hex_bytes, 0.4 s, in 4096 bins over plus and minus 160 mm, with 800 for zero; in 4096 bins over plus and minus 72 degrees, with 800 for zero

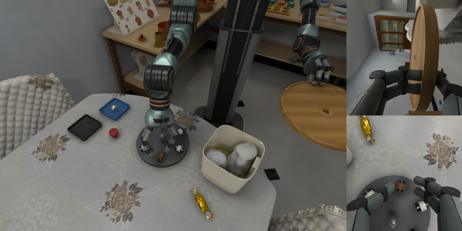R -52 531 325, -5 91 -42, -96 -16 -23, 34, tips 0 -26 146, 12 25 147, -12 25 147. L 481 394 483, -20 4 -98, 0 100 4, 8, tips 0 45 146, 12 20 117, -12 20 117. Base. Camera 611, -1 75 66, 100 1 0

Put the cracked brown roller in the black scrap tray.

7D07C78E3800800800BB1800800800800800800800800800800800800800800800FFF800800800800800800800800800800800800
